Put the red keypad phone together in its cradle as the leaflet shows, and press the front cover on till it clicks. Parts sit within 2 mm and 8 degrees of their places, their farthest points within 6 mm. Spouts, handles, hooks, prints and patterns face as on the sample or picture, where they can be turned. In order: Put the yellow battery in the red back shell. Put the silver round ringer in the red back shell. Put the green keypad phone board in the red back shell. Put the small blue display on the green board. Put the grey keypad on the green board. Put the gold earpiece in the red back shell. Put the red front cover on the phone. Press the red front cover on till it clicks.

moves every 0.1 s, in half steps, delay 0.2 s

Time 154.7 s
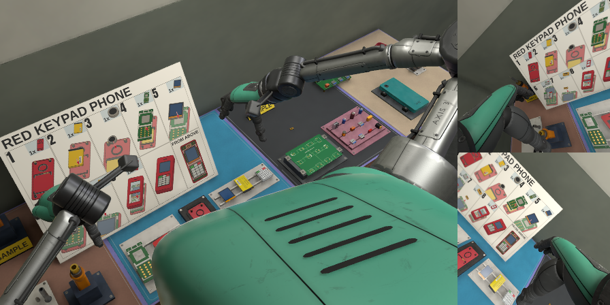C549 R508680435499600500423499564096t515488623i521606624m504606625r487607622l472604602e589589382 L429675364500600500576500435096t515512623i521394624m504394625r487393622l472396602e413648272

hold
Rm500498500
Ri498500500m500481499r500489501l500498501
Ri496500500m500456485r500458494l502476507
Ri495500500m502444462r502436467l506446496
Rm502457456r503447447l507438468
Ri498500500m502480467r502475452l504460454
Rm501495486
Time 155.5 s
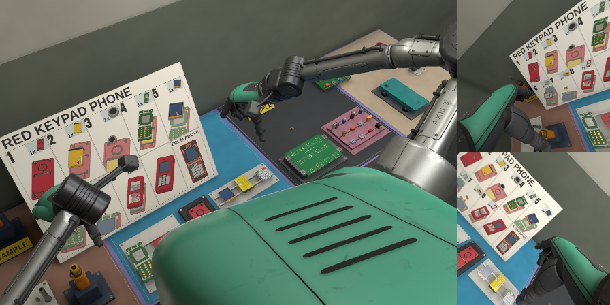C549 R508680435499600500424500564073t515488623i516605624m505548592r489544593l477552599e589589382 L429675364499600500576500435096t515512623i521394624m504394625r487393622l472396602e413648272

Rm500498493l501500485
Ri499499500m500500495r500500498l501500494
R501504499500506500500t500506501i499494501l501500496
R500510497500516500500t500511501i500489501
R500520494500530500500t500512501i500486499
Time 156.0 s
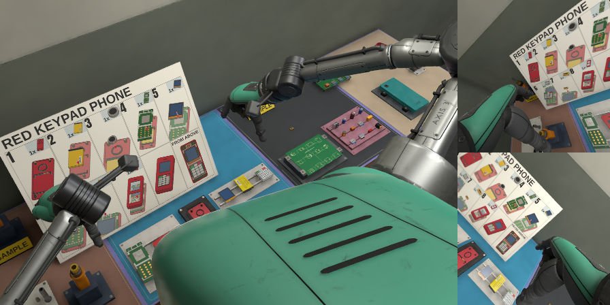C549 R508680435499600500425500566069t515489623i515603624m506543574r490540567l479539561e589588382 L429675364499600500576500435096t515512623i521394624m504394625r487393622l472396602e413648272

R498530490500544500500t500511499i500487493
R497540489500556500500t500510494i500487486
R498548490500562500500t500512486i501488484
R499554489501564499500t500512484i501489489
R498556487503564500500t501510487i501497495
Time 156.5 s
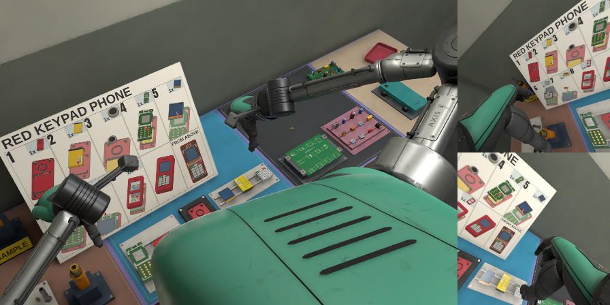C549 R508689432500600499458500591038t515508619i515580612m506543574r490540567l479539560e590600388 L429675364500600500576500435096t515512623i521394624m504394625r487393622l472396602e413648272

R498554487503564500500i500497499
R501552490500562500500t500503498i500498500
R502554489499560499500i500499500
R499556489499562499500t500505499i500496499m500500499r500501498l500500499e453636487
R495556488500562497500t500502500i500499500m500500501r500500499l501500500e440606489
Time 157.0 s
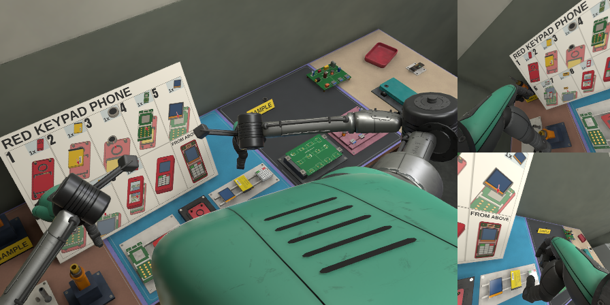C549 R508704430499600500516500599025t516518606i516574608m506543574r490540567l479539560e588643390 L429675364499600500576500435096t515512623i521394624m504394625r487393622l472396602e413648272

R495556490501562499500t501503499i501496499m500500499r500500499l500500499e437590487
R497554492501564499500t500499501i500501501m500500501r500500501l500500501e437578484
R500544494499564499500t501500500i500498500l500501500
R500532497500556500500i499502501l500500501
R500522497500540500500i500501500e461524495
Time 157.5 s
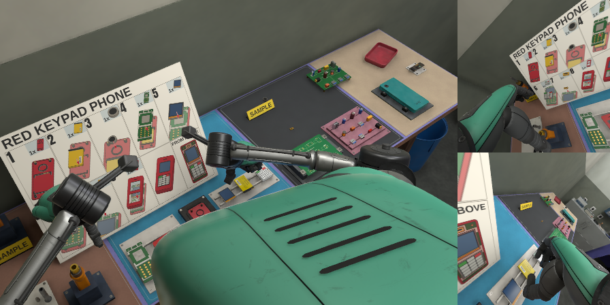C549 R508718428500600500569500572021t516521606i517572607m506543574r490540566l478539560e572667387 L429675364499600500576500435096t515512623i521394624m504394625r487393622l472396602e413648272

R500510500501526499500e479504505
R500504500500512500500e489496509
R500502500500504500500
hold
hold
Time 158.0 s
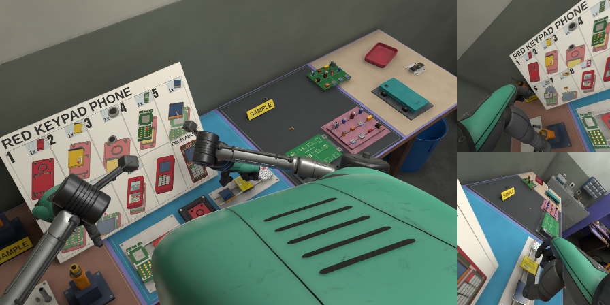C549 R508721428500600500584500555022t517521606i517573608m506543575r490540566l478539560e567669387 L429675364500600500576500435096t515512623i521394624m504394625r487393622l472396602e413649272

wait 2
R503506500
R503510500
R501510499
R501510499
R504512498500502500500
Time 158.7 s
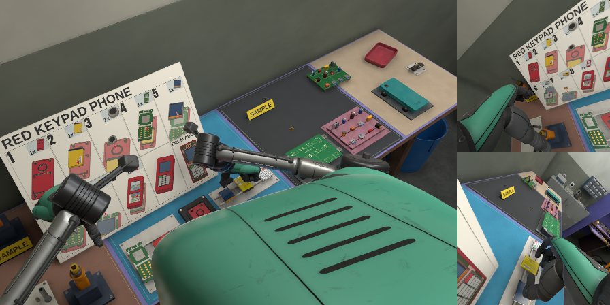C549 R508723428500600500583500555022t517521606i517573608m506543575r490540566l478539560e567670386 L429675364500600500576500435096t515512623i521394624m504394625r487393622l472396602e413649272

R504510498
R501510499
R500510500
R501510499
R501510499
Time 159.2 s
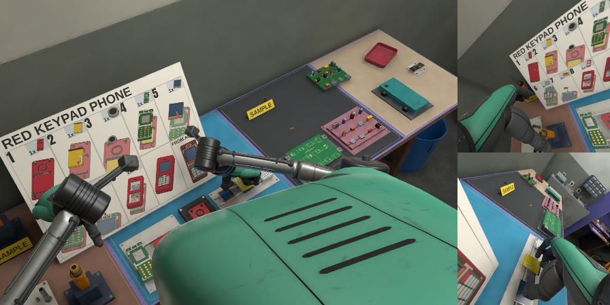C549 R508726428500600500584500554022t517521606i517573608m506543575r490540566l478539560e567671386 L429675364500600500576500435096t515512623i521394624m504394625r487393622l472396602e413649272

R503510500
R503508500
R504506498
R503504497
R503504497
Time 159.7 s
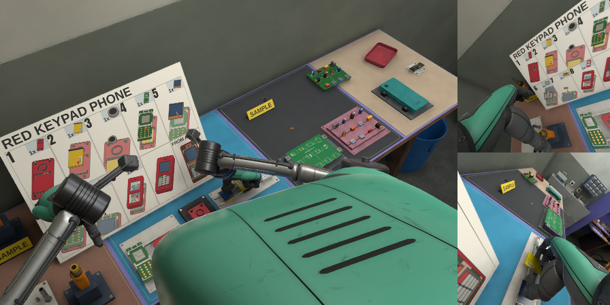C549 R509729427500600500584500554022t517521606i517572607m506543575r490540566l478539560e567671385 L429675364500600500576500435096t515512623i521394624m504394625r487393622l472396602e413649272

R503506500
R500498500i499501501
R497498500
hold
R500500500
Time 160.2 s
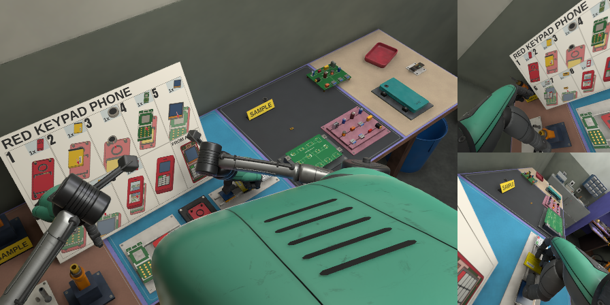C549 R509729427500600500584500554022t517521606i517573607m506543575r490540566l478539560e567671385 L429675364500600500576500435096t515512623i521394624m504394625r487393622l472396602e413649272

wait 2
R500498500i500500501
R501494501
R507494507
R513500512t499500500
R510506509i500500499
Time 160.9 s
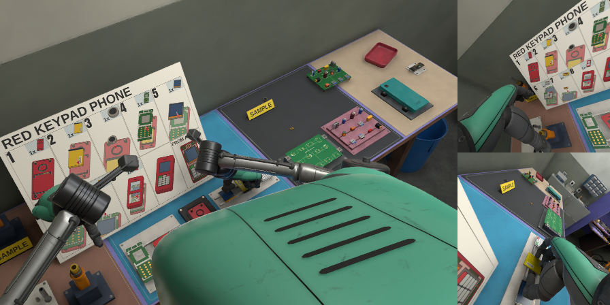C549 R510728428500600500584500554022t517521606i517573608m506543575r490540566l478539560e568671385 L429675364500600500576500435096t515512623i521394624m504394625r487393622l472396602e413649272

R504510504
R501508499
hold
hold
hold
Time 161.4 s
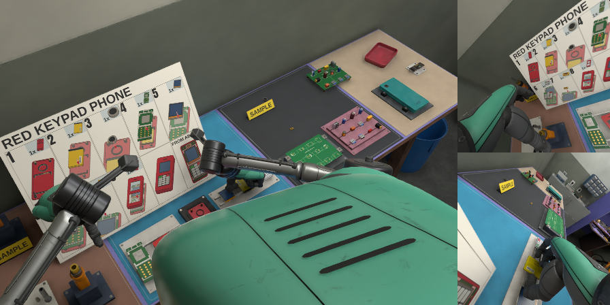C549 R511730429500600500584500554022t516521606i517573607m506543575r490540566l478539560e569671385 L429675364500600500576500435096t515512623i521394624m504394625r487393622l472396602e413649272

Rt501505500i501495500
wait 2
Ri500495500
Rt500499500i500499500m500500499r500500499l501500499
Rt500501499i500497499m500500497r500500497l501500497
R500498500499498499500
R500496500499492499500t500504499i500496499m500500497r500500497
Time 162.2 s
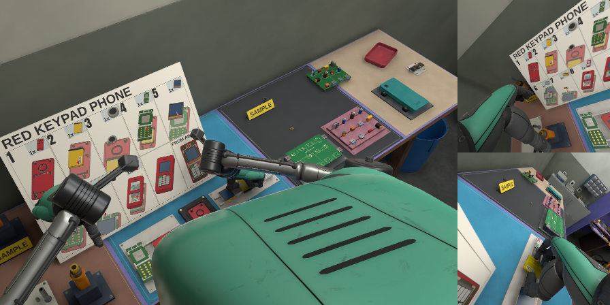C549 R511730429500600500584500554016t517524606i517568608m506543573r490540565l479539559e569671385 L429675364500600500576500435096t515512623i521394624m504394625r487393622l472396602e413649272

R500492500500482500500m500500497r500500497l501500497
R500488500500472500500i501495499m500500497
R499482499500460497500t500504499m500500497r500500497
R495476493500446497500m500500497r500500497l500501498
R492474488500438497500
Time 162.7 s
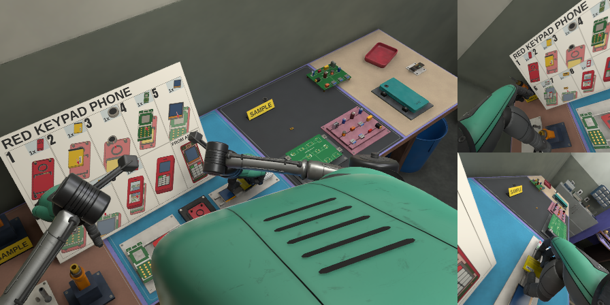C549 R511727429501600500571499571015t517525607i517567608m506544569r490540561l479539555e573667386 L429675364500600500576500435096t515512623i521394624m504394625r487393622l472396602e413649272

R488476481500436497500m500500497r500501498l500501498
R483480477500436497500
R481486473501436499500
R480490471501436499500
R478492470501438499500m500501499r500501499l500501499
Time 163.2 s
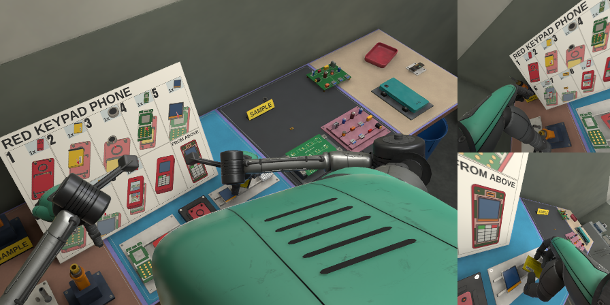C549 R507722424504600502518497598015t517525607i517567608m506544565r490541558l479540553e584654389 L429675364500600500576500435096t515512623i521394624m504394625r487393622l472396602e413649272

R480494471501438499500
R480496471501436499500
R481498470501436499500
R480498469501436501500
R480500469501436501500
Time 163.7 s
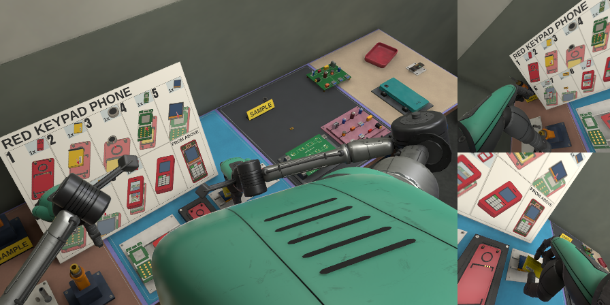C549 R502720416504600507459495591016t517525607i517567608m506545564r490541557l478541552e590641390 L429675364500600500576500435096t515512623i521394624m504394625r487393622l472396602e413649272

R480500471503436500500
R481500473503438500500
R481500473501438501500
R480500471501436501500
R480502471501436501500
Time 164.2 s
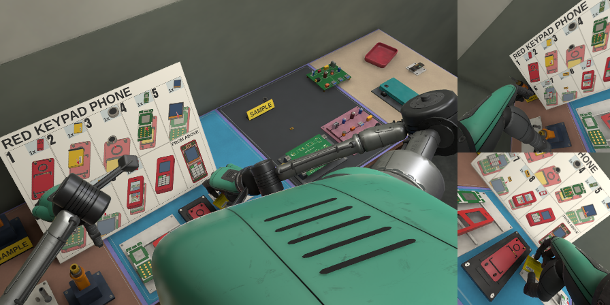C549 R496720407499599510415494552016t517525607i517567608m506545564r490541557l478541552e591631391 L429675364500600500576500435096t515512623i521394624m504394625r487393622l472396602e413649272

R481502473501440501500
R483502477500446503500
R485502478500450503500
R488504481503452503500
R486506482503454503500
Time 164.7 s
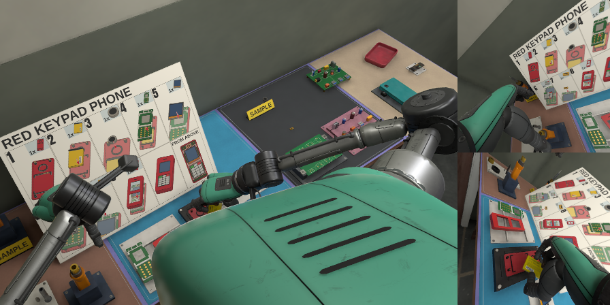C549 R491721400492599509400492500016t517525607i517567608m506545564r490541557l478541552e591633391 L429675364500600500576500435096t515512623i521394624m504394625r487393622l472396602e413649272

R488510481501454501500
R491512486500448503500
R495514490500444503500
R497510495500452503500
R500508497500466503500
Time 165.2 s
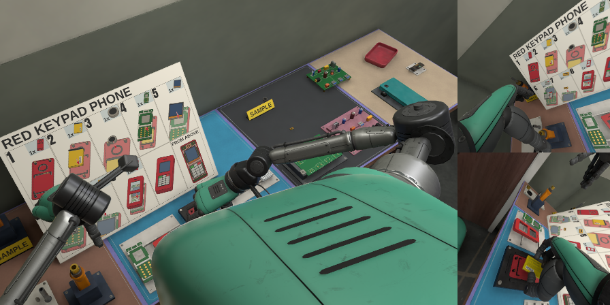C549 R488724397487599506411491456016t517525607i517567608m506545564r490541557l478541552e588642391 L429675364499600500576500435096t515512623i521394624m504394625r487393622l472396602e413649272

R500504500500480503500
R500502500500492500500
hold
hold
R500498500500500500500
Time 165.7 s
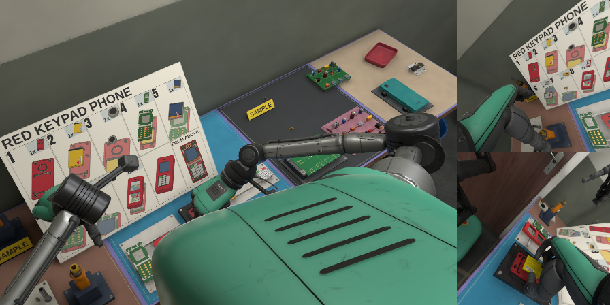C549 R488725396484599504420490441016t517525607i517567608m506545564r490541557l478541552e586646391 L429675364500600500576500435096t515512623i521394624m504394625r487393622l472396602e413649272

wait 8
R504504501490496494500
R507508504480494490500
R504506501484496491500
R503504500
R501502499497500497500
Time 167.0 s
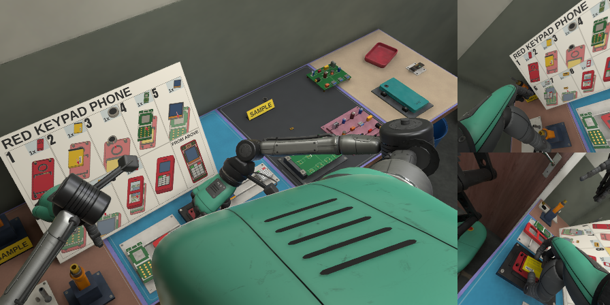C549 R489726396490599494421488440016t517525607i517567608m506545564r490541557l478541552e584650391 L429675364500600500576500435096t515512623i521394624m504394625r487393622l472396602e413649272

R503502497494500498500
R503504497487500491500
R500504500481498486500
R500502503487498488500
R500500503497500495500
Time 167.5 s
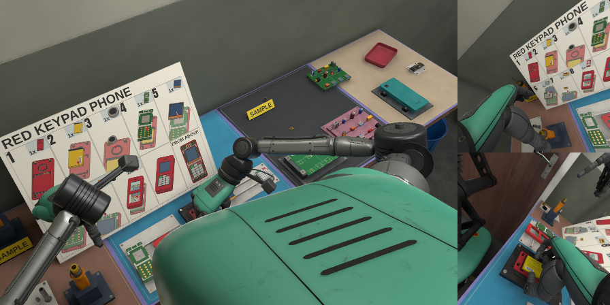C549 R490727396496599484420488441016t517525607i517567608m506545564r490541557l478541552e580653391 L429675364499600500576500435096t515512623i521394624m504394625r487393622l472396602e413649272

R503502500505500494500
R503502500509500490500
R500504500511500488500
R499506501509500490500
R497502500
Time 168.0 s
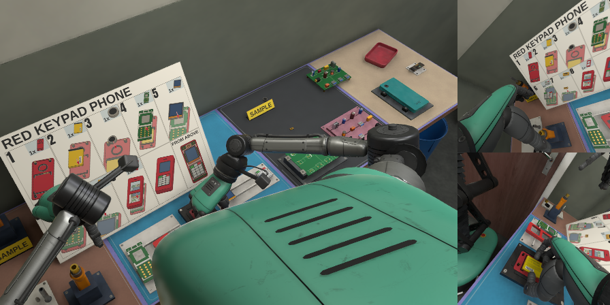C549 R490728396505599488420496441016t517525607i517568608m506545564r490541557l478541552e579654392 L429675363499600500576500435096t515512623i521394624m504394625r487393622l472396602e413649272

R496500499501500501500
hold
hold
hold
Rt500502499i500498499
R500498500t501500500i500499500
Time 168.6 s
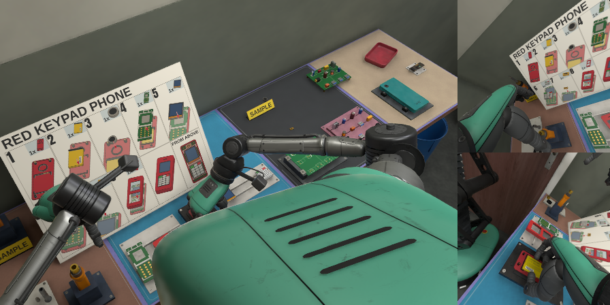C549 R490728396506599490420499441016t517525607i518567608m506545564r490541557l478541552e578654392 L429675364500600500576500435096t515512623i521394624m504394625r487393622l472396602e413649272

R500494500t500499500i500501500
R500486500t500498500i500502500
R500474500t499497500i500503500
R501460501t499496500i499506500m500499504r500500502l500499502
R500442500i499504500m500500506r500500504l500499503
R500430500m500500506r500499503
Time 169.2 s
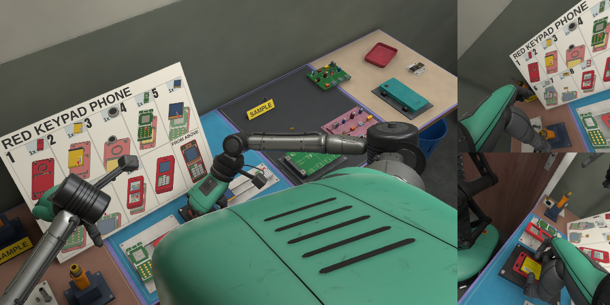C549 R490724396506599490420499440019t517523607i517570608m506545564r490541557l478541552e580651393 L429675364500600500576500435096t515512623i521394624m504394625r487393622l472396602e413649272

R500438500t500500499m500500506r500497504l501498503
R500456500r500498503l501498503
R500478500499500501500m500499503r500499503l501499503
R500492500l500500502
Rm500500501r500500502
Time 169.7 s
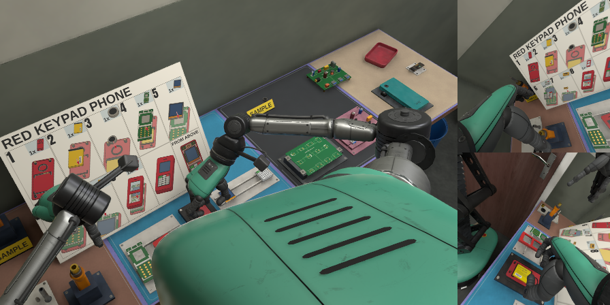C549 R490710396506599490420499440023t517520606i516573608m506544573r491539563l479539557e582645394 L429675364500600500576500435096t515512623i521394624m504394625r487393622l472396602e413649272

Rr500501501l500500502
Rr500501501
Rr500501501 B499497501
R500500500 B498492503
B497486506
B496480509
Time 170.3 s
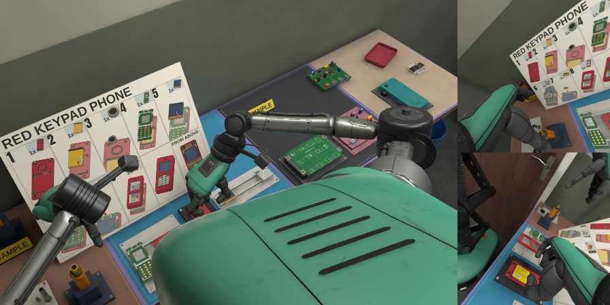C549 R490709396505599490420498440023t517521606i516573608m506544574r491540566l479539560e583645395 L429675364500600500576500436096t515512623i521394624m504394625r487393622l472396602e414649273

B494475511
B493470513
B493466514
B492462516
B491458518
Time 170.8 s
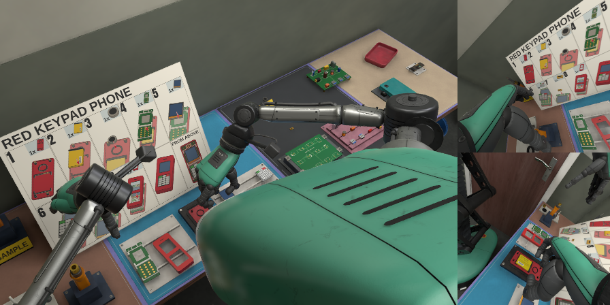C549 R497709404506599490423498437023t517521606i516573608m506544574r491540566l479539560e590645407 L438675369500600500579500439096t515512623i521394624m504394625r487393622l472396602e427649277

B490455520
B490453520
B489451521
B489450521
B489450521
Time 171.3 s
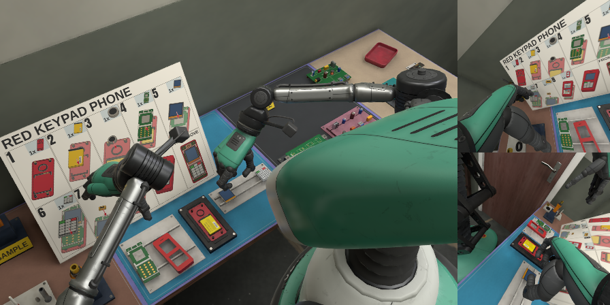C549 R508709418506599490427498431023t517521606i516573608m506544574r491540566l479539560e600645427 L452675379500600500583500445096t515512623i521394624m504394625r487393622l472396602e447649286

B490451521
B490451521
B490453520
B490455519
B491458518
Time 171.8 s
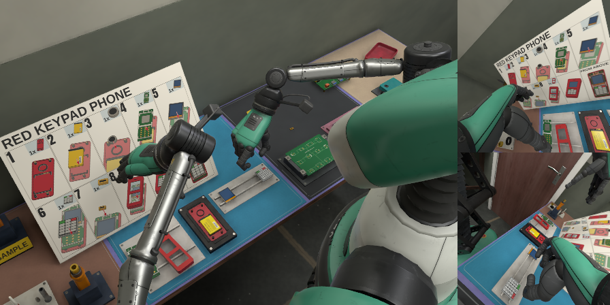C549 R519709435507599491433498426023t517521606i516573608m506544574r491540566l479539560e610645451 L466675391500600499588500452096t515512623i521394624m504394625r487393622l472396602e468649298

B492462517
B493466515
B493470513
B494475510
B496481508
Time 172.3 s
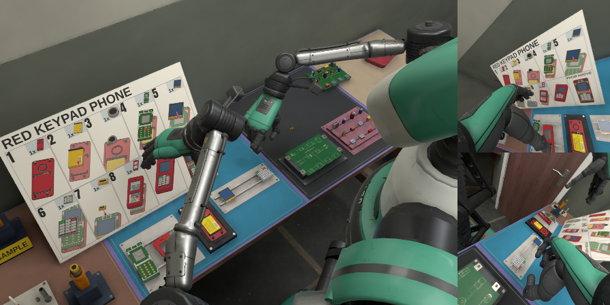C549 R526709447508599491438498422023t517521606i516573608m506544574r491540566l479539560e616645469 L476675400500600499590500457096t515512623i521394624m504394625r487393622l472396602e484649308

B497486506
B498492504
hold
hold
hold
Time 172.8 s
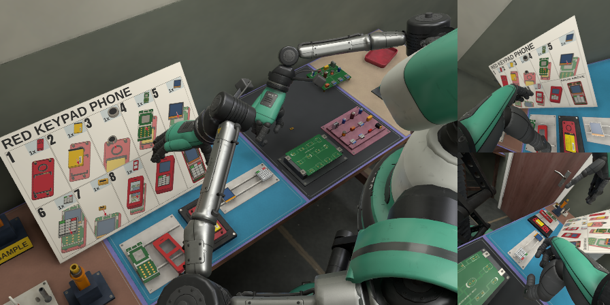C549 R528709452508599491439498421023t517521606i516573608m506544574r491540566l479539560e617645475 L479675404500600499591500459096t515512623i521394624m504394625r487393622l472396602e489649311

hold
hold
R502500515501508501500t500501500i500498499 L495472493
R502500531501516501500 L488446481
R503498548503520503500t500503500i501496499m500500498r500500499l500501499 L478438464
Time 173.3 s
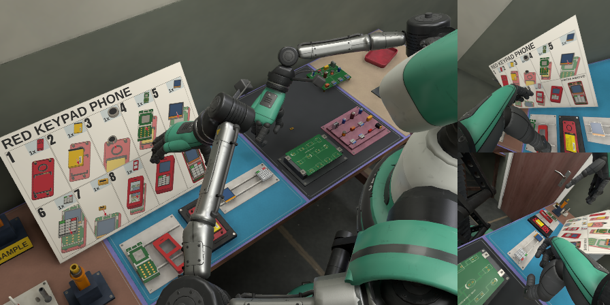C549 R528709452507599492438498422022t517521606i516573608m506544574r491540566l479539560e618644475 L478673403500600499591500459096t515512623i521394624m504394625r487393622l472396602e488648311

R504498565503522503500t500502500i500500501m501500500r499500500l500501500 L469442454
R506500583503524503500t500502500i500498500m500500499r500500499l500500499 L458446442
R506500596504524501500m500500501r500500501l500500501 L452450431
R506502602504524501500i500498499 L447456424e500478428
R506500602504524501500t500503499i500496499m500500498r500500498l500500498 L446462420e504478426
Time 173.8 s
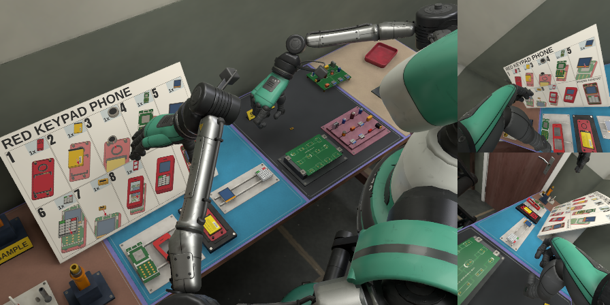C549 R529709472504600493423498437018t517524606i517570608m506544573r490540565l479539559e621639475 L469658389500600500591500459096t515512623i521394624m504394625r487393622l472396602e487642300

R506500599504524501500t500501500i500500501m500500501r499500500l501500500 L444464418500500500500
R506502599504522501500i500501501m500500501 L443468420
R504510597504522501500r500500501l500500501 L444472421
R504520595504524501500i500501500r500500501 L449478428
R505546579506524500500 L457482437500500500500
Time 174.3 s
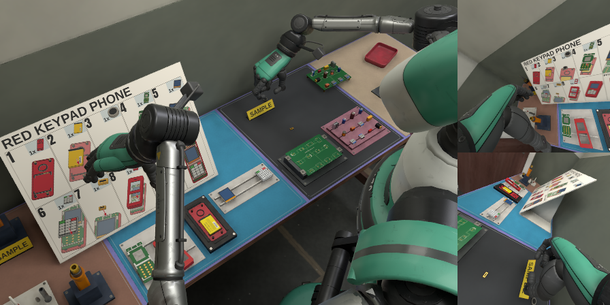C549 R530710499501600495411499455016t517525606i517569608m506543574r490540566l479539559e619642475 L454649367500600500591500459096t515512623i521394624m504394625r487393622l472396602e489638281

R502566558506524500500 L463486448
R500568533506524500500 L474490463
R501554514506522500500 L484494475
R501534501504516501500 L492496488
R500516497504510501500 L498498496
